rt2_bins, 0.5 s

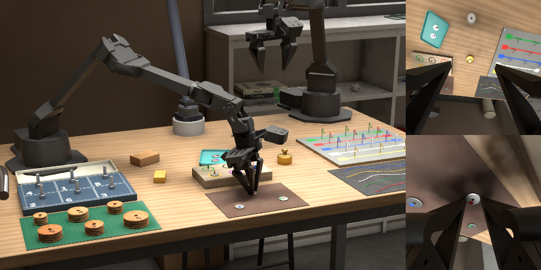R 533 -111 16, 21 16 -97, -61 79 0, 23. L 316 93 248, 2 3 -100, 5 100 3, 66. Camera 1783 -941 611, -84 46 -29, 49 87 -1

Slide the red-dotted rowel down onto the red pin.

0 126 127 137 126 129 130 213 128 128 128 128 128 128 0
